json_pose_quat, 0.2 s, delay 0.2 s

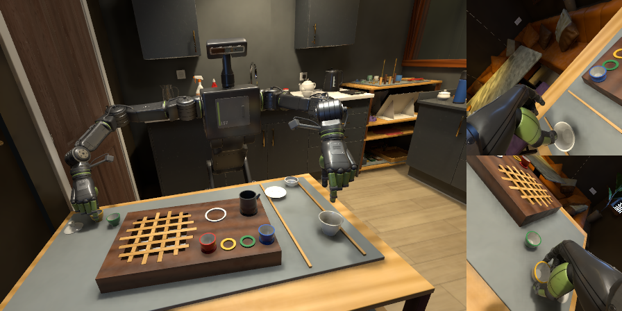R 398 -596 44, -1 0 -100, 97 26 -1, 25, tips 15 18 125, 15 72 126, 7 43 74, -10 41 66, -22 39 59. L 696 144 179, -1 0 -100, -96 26 1, 38, tips 15 -10 124, 15 -83 126, 6 -43 74, -10 -40 66, -21 -39 60. Base. Camera 1191 -202 536, -91 15 -39, 20 98 -7
{"right": {"position": [0.398, -0.596, 0.044], "rotation": [0.003, -0.609, -0.793, 0.001], "gripper": 0.025, "thumb": [0.015, 0.018, 0.125], "index": [0.015, 0.072, 0.126], "middle": [0.007, 0.043, 0.074], "ring": [-0.010, 0.041, 0.066], "little": [-0.022, 0.039, 0.059]}, "left": {"position": [0.696, 0.144, 0.179], "rotation": [0.004, 0.607, -0.795, -0.006], "gripper": 0.038, "thumb": [0.015, -0.010, 0.124], "index": [0.015, -0.083, 0.126], "middle": [0.006, -0.043, 0.074], "ring": [-0.010, -0.040, 0.066], "little": [-0.021, -0.039, 0.060]}, "base": [0.000, 0.000, 0.000]}

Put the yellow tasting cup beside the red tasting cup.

{"right": {"position": [0.398, -0.596, 0.048], "gripper": 0.009, "thumb": [0.016, 0.028, 0.123], "index": [0.016, 0.063, 0.124], "middle": [0.007, 0.043, 0.071], "ring": [-0.010, 0.041, 0.063], "little": [-0.021, 0.039, 0.056]}, "left": {"position": [0.696, 0.144, 0.180], "rotation": [0.004, 0.607, -0.795, -0.005], "gripper": 0.039, "index": [0.015, -0.084, 0.126], "middle": [0.006, -0.044, 0.074], "little": [-0.021, -0.039, 0.059]}}
